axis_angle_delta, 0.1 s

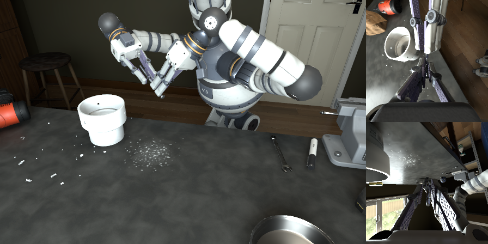R 432 152 159, -11 86 -50, -99 -5 13, 20. L 419 205 141, 47 -40 -79, -88 -31 -36, 5. Camera 738 812 460, -46 -70 -54, -84 55 0

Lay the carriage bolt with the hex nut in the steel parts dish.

right position: -0.1 0.1 0.0; rotation: 0.11 -0.86 0.50 32.2
left position: 0.0 0.0 0.0; gripper: 0.0
